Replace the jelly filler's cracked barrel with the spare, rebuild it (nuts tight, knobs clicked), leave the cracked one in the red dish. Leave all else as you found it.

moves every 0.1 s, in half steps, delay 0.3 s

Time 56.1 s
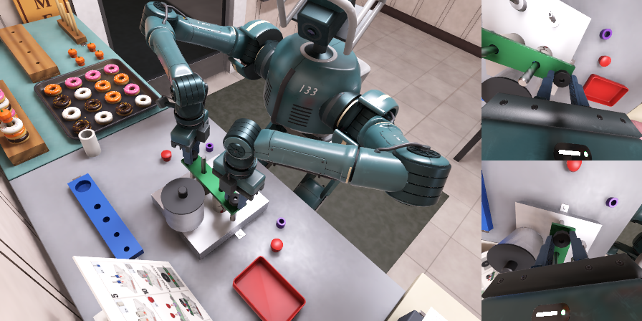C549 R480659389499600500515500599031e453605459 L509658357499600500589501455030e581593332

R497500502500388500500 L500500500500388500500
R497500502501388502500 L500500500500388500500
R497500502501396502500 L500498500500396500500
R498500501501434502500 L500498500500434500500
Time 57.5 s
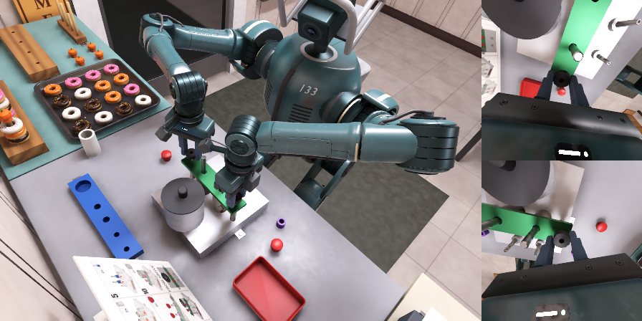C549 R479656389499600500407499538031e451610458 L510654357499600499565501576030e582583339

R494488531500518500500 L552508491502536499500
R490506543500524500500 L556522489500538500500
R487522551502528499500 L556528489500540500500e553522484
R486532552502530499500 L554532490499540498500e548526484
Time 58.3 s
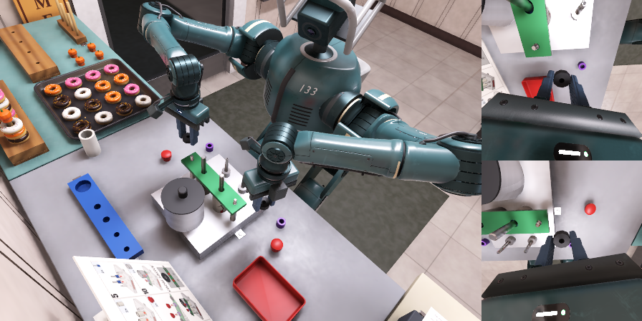C549 R476657404499600500423499564031e447609473 L529658353499600499593501536030e601591332

R489546541500530500500 L549538493502538499500e548550487
R489548538502530499500 L547540494502538499500e546558488
R490548535500528500500 L546542492500538500500
R491552533500528500500 L543542492500538500500
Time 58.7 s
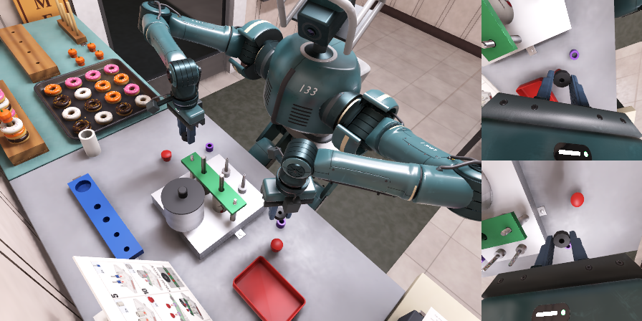C549 R473667413499600500439499579031e445614482 L539666350499600500600501507030e612602329

R492552530500530500500 L543542492500540500500e544558501
R493556525500530500500 L542546493500540500500
R496554518500526500500 L539548492500538500500
R499542510500518500500 L529548495500534500500
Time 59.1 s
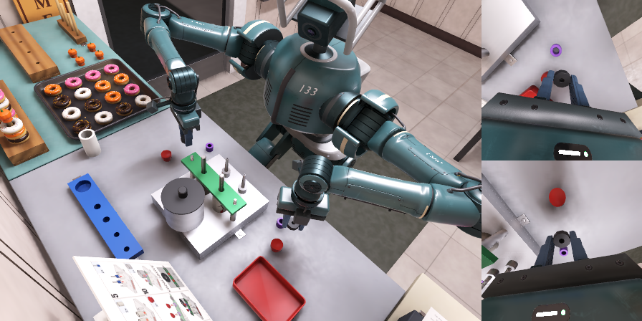C549 R471678420499600500458500591031e444619490 L549675348499600500598501478030e622614328

R499530503500510500500e500504500 L519544496500528500500
R500522500e499502498 L509536500500516500500
R500516500 L503524501e502510499
L500512500e499512498
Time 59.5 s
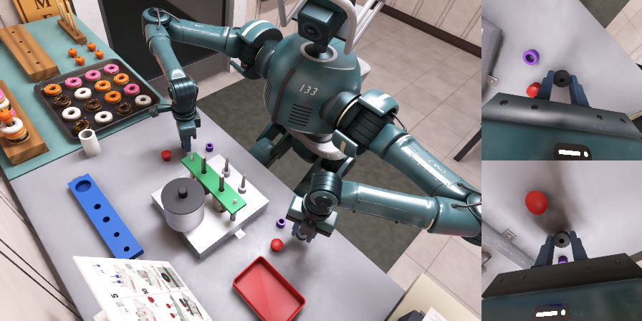C549 R471687423499600500471500596031e444623492 L556685347499600500589501454030e629623329

Le500506500
hold
hold
R499504498
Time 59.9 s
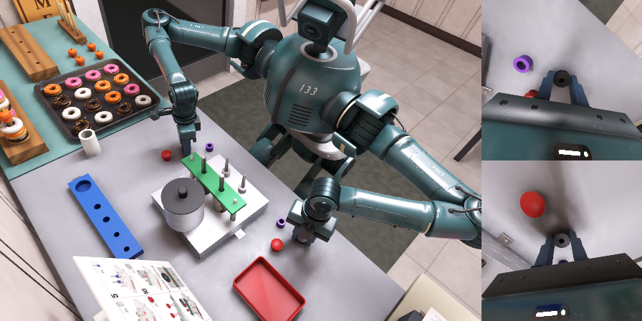C549 R471689423499600500471500596031e444623492 L556688347499600500588501452030e629624329

R499506498
R500508500
L500504500
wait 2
R500504500
R500502500500500500513 L500504500500500500514
R500500500
hold
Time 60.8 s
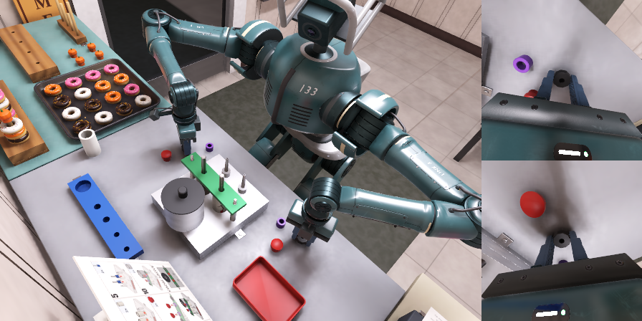C549 R471689423499600500471500596031e444624492 L556688347499600500588501452030e629624329

hold
L500496500
R499496498 L500480500
R500490500 L497464499500504500514
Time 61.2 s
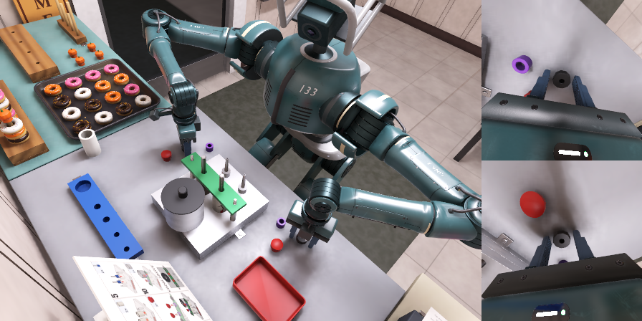C549 R471689423499600500471500596044e444624492 L556689347499600499588501452044e629624329

R500482500 L494456501500518500500
R500474500500502500488 L488456502500530500500
R498470501500506500500 L481456506500536500500
R498470501500512500500 L474458508500538500500
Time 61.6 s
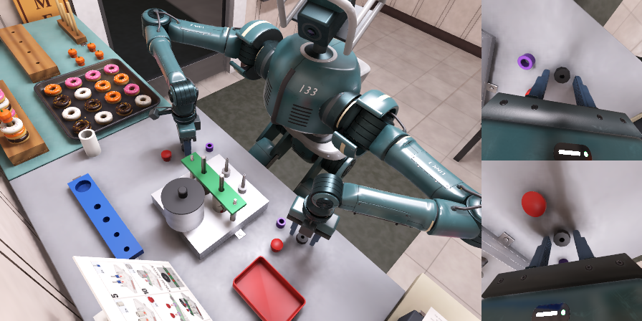C549 R471687423499600500471500596044e444623492 L556682347499600500585501447056e629623329

R496466500500516500500 L471462510500538500500
R496464500500518500500 L468466509500536500500
R497464502500518500500 L465468511500536500500
R496464500500518500500e504480503 L463468512500538500500
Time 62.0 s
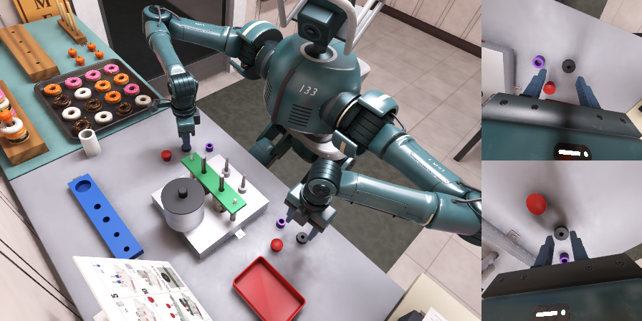C549 R470680423499600500479500598032e444620493 L550673349499600499567500426058e623618328

R496464500500518500500e505474502 L464470513500538500500
R496464500500518500500e504482503 L463472512500536500500
R496464500500516500500e504486503 L463474512500536500500
R497464502500516500500 L461474513500536500500
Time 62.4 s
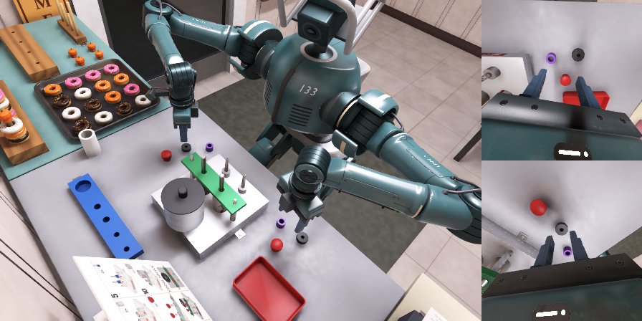C549 R470672423499600500492500600032e445616494 L543666352499600499544500410058e614611326

R497462502500518500500 L461476513501536502500e458474503
R496464500500518500500 L460476511501536502500
R496464500500518500500 L461476513500536500500
R496464500500518500500 L459478514500538500500
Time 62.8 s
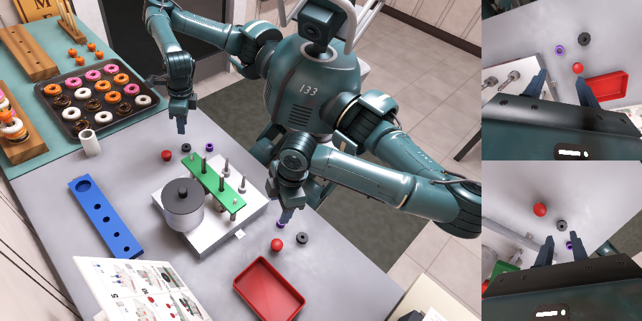C549 R469664423499600500505500600032e446613495 L534661355499600500518500402058e604606326

R496464500500516500500 L458478515500538500500
R496464500500516500500 L457478513500536500500
R497464502500518500500 L457480513498536501500
R496462500500518500500 L458482515500536500500
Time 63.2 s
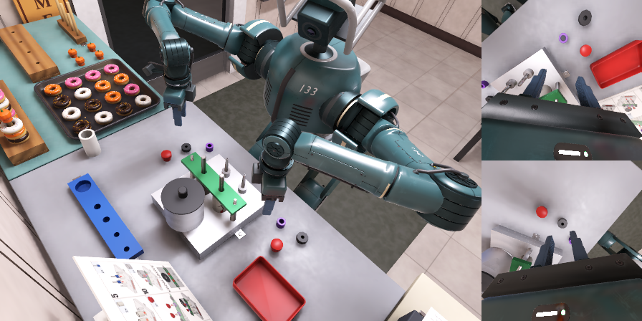C549 R468656423499600500518500598032e447609495 L526656358500600500490500401058e594602327

R496464500500516500500 L458482515500536500500
R496464500500518500500 L457484513501536502500e459488512
R495464503500518500500 L457486513501536502500
R496464500500516500500e508478502 L455486514500536500500
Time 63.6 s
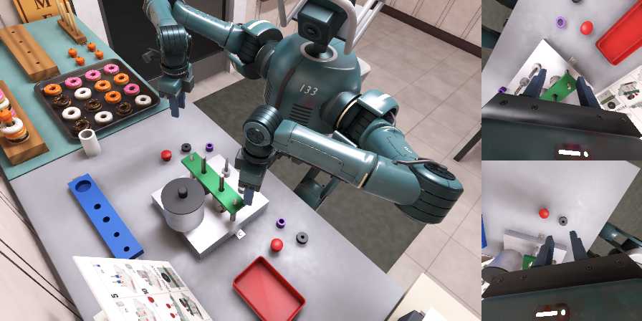C549 R467648424499600500531500595032e448606495 L516651361500600499463499407058e584600328

R496468500500514500500 L453490515500538500500
R496472500500514500500 L456496516498536501500
R498482501500510500500 L465506511498532501500
R498488501500506500500 L474514508500526500500
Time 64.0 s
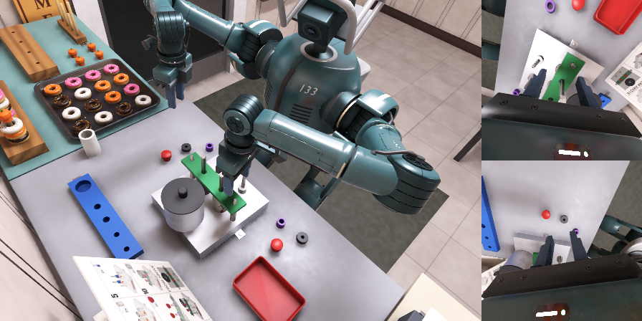C549 R466641424499600500543501590032e449602495 L507649364500600500439500421058e574598331

L486512503501514502500
hold
L503500501500500500500
hold
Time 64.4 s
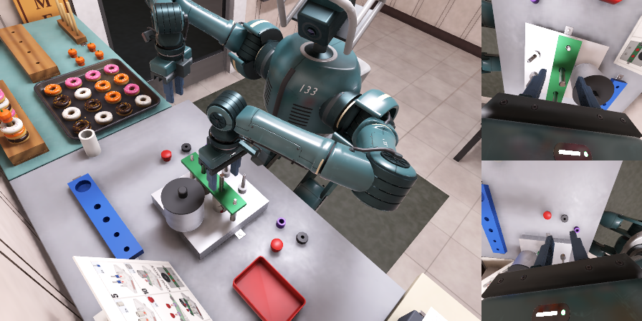C549 R465638424499600500548501588032e450601495 L501650366499600499425499433058e569600333

L500502500
L500514500
L500528500
L500542500
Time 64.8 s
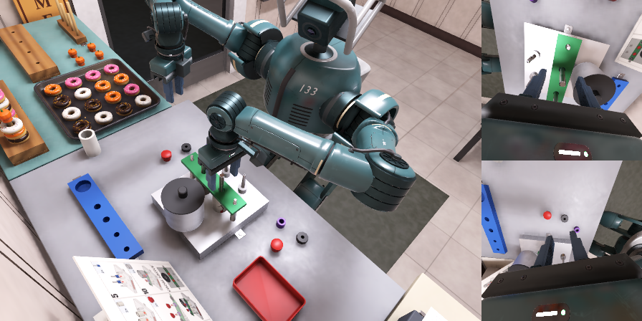C549 R465638424499600500547501588032e450601495 L501651366499600499425499434058e569600333

L500548500
L500540500
L500526500
L500512500
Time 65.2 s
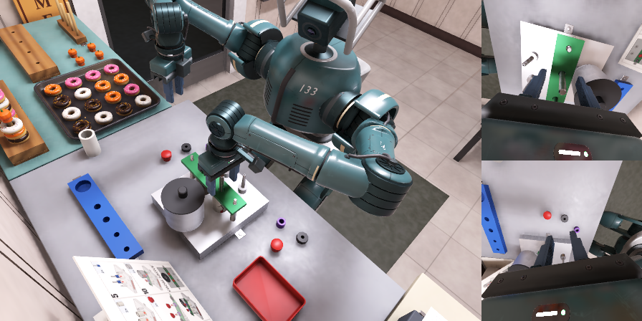C549 R465638424499600500547501588032e450601495 L501659366499600499425499433058e568604331

hold
L500500500
L500500500500500500460
L500500500500500500460
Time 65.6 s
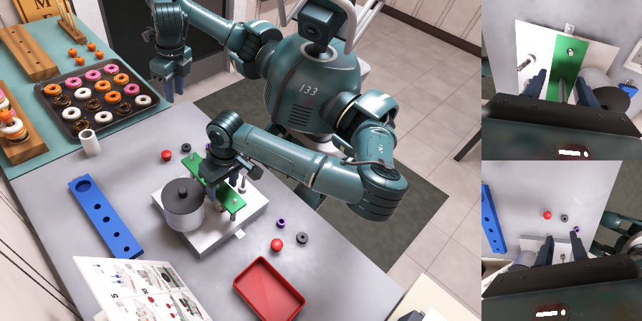C549 R465638424499600500547501588032e450601495 L501662366499600499425499433058e568605331

L500500500500500500460
L501500502500500500460
L500500500500500500490
L500500500500500500490
L500490500500500500490
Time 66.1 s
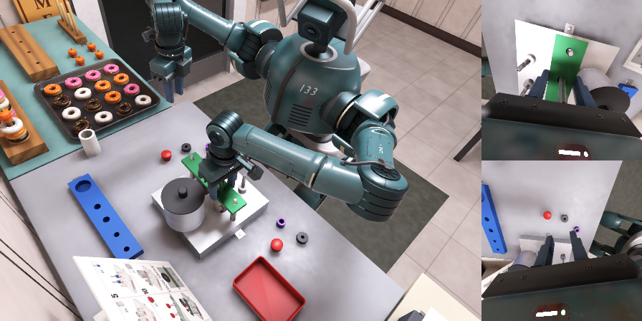C549 R465638424499600500547500588032e450601495 L501662366499600499425499433048e568605331

L500474500e503484505
L498456501e505476509
R500500500 L499444503e505474509
L501440502e505476509
L500440500e505476509
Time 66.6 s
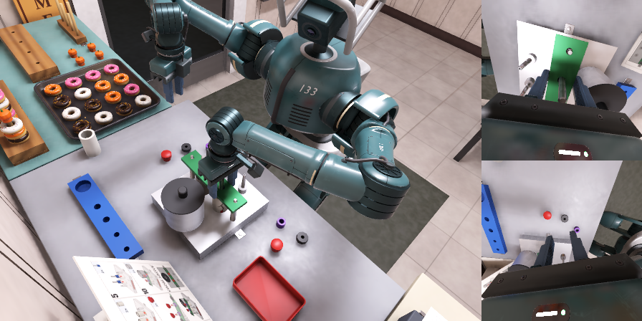C549 R465638424499600500547500588032e450601495 L501657366500600499425499433048e568603332

L500442500e503478510
L501442502e504476511
R503492496 L515454514
R509478488 L535470533
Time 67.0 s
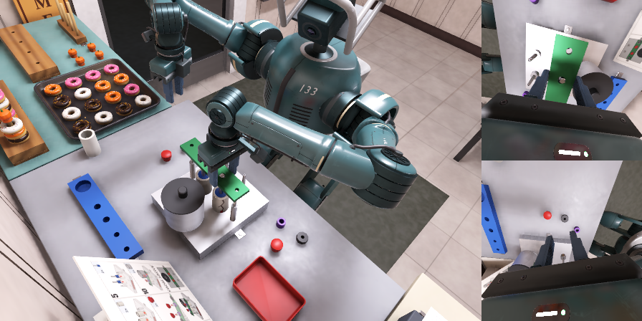C549 R465638424499600500547501588032e450601495 L501645366500600499425499433048e569597334

R521470468 L554496547
R536470441 L566524557
R546478423 L567546558
R551488416e522468412 L564560556e518506492
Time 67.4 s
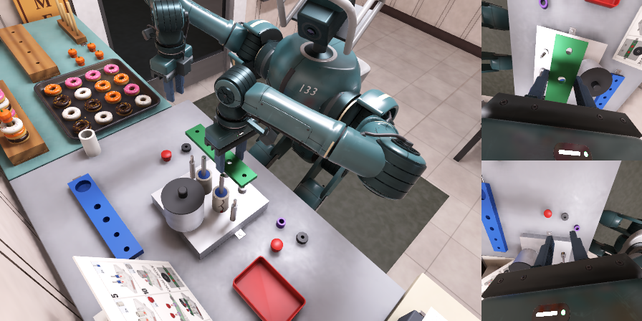C549 R467634421499600500547500588032e450599491 L508639373499600499425499434048e572594334

R553496415e529472413 L557570553e509510492
R553500415500500500500 L552578547e500516491
R553506415 L545586539e489522492
R551510416 L539590533e479524496
